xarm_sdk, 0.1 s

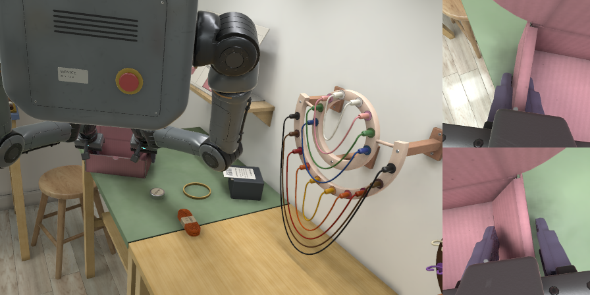R 559 -43 42, 53 -3 -85, -8 -100 -1, 48. L 578 155 24, 51 -4 -86, -9 -100 -1, 13. Base. Camera -748 -139 722, 90 -13 -42, -8 -99 13
right.set_servo_cartesian([559.1, -42.7, 42.3, -179.2, -32.0, -4.8])
right.set_gripper_position(432)
left.set_servo_cartesian([577.8, 155.2, 24.5, -179.6, -30.9, -5.2])
left.set_gripper_position(118)
base.move(0.0, 0.0, 0.0)

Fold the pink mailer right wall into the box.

right.set_servo_cartesian([556.6, -51.4, 33.5, -179.9, -32.2, -4.9])
right.set_gripper_position(71)
left.set_servo_cartesian([577.1, 152.8, 21.3, -179.7, -32.0, -5.2])
left.set_gripper_position(36)
base.move(-0.1, 0.1, 0.0)
